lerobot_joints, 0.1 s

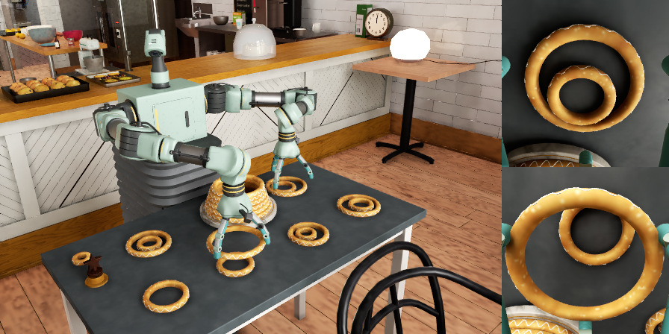R joints 98 15 -107 55 -106 99 -38, 638 -130 64, 0 0 -100, -68 -73 0, 142, tips 0 -86 143, 73 42 144, -74 43 143. L joints 80 62 -80 127 -131 115 78, 388 289 43, 0 -1 -100, 62 79 0, 142, tips 0 90 142, 78 -45 142, -78 -45 142. Torso joints 268. Base. Camera 1534 -763 759, -73 56 -40, 62 78 -3
{"right_j1.pos": 97.9, "right_j2.pos": 14.6, "right_j3.pos": -106.7, "right_j4.pos": 55.5, "right_j5.pos": -106.0, "right_j6.pos": 98.7, "right_j7.pos": -38.2, "right_grip.pos": 100, "right_thumb_x.pos": 0.0, "right_thumb_y.pos": -85.8, "right_thumb_z.pos": 143.3, "right_index_x.pos": 73.4, "right_index_y.pos": 42.1, "right_index_z.pos": 143.8, "right_middle_x.pos": -74.4, "right_middle_y.pos": 42.7, "right_middle_z.pos": 143.0, "left_j1.pos": 79.9, "left_j2.pos": 62.2, "left_j3.pos": -79.5, "left_j4.pos": 126.8, "left_j5.pos": -130.9, "left_j6.pos": 114.7, "left_j7.pos": 78.0, "left_grip.pos": 100, "left_thumb_x.pos": 0.0, "left_thumb_y.pos": 90.5, "left_thumb_z.pos": 141.9, "left_index_x.pos": 77.7, "left_index_y.pos": -44.6, "left_index_z.pos": 141.8, "left_middle_x.pos": -78.1, "left_middle_y.pos": -44.9, "left_middle_z.pos": 141.7, "t1.pos": 267.7, "forward.pos": 0.0, "left.pos": 0.0, "turn_left.pos": 0.0}

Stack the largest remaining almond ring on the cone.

{"right_j1.pos": 102.7, "right_j2.pos": 16.4, "right_j3.pos": -105.3, "right_j4.pos": 68.0, "right_j5.pos": -105.9, "right_j6.pos": 101.2, "right_j7.pos": -29.1, "right_grip.pos": 98, "right_thumb_x.pos": 0.0, "right_thumb_y.pos": -70.8, "right_thumb_z.pos": 147.7, "right_index_x.pos": 50.3, "right_index_y.pos": 29.4, "right_index_z.pos": 150.5, "right_middle_x.pos": -50.9, "right_middle_y.pos": 29.8, "right_middle_z.pos": 150.0, "left_j1.pos": 79.9, "left_j2.pos": 62.1, "left_j3.pos": -79.6, "left_j4.pos": 126.8, "left_j5.pos": -131.0, "left_j6.pos": 114.7, "left_j7.pos": 78.0, "left_grip.pos": 100, "left_thumb_x.pos": 0.0, "left_thumb_y.pos": 89.8, "left_thumb_z.pos": 141.7, "left_index_x.pos": 78.1, "left_index_y.pos": -44.7, "left_index_z.pos": 141.6, "left_middle_x.pos": -78.5, "left_middle_y.pos": -45.0, "left_middle_z.pos": 141.5, "t1.pos": 267.7, "forward.pos": -0.2, "left.pos": 0.2, "turn_left.pos": 0.0}
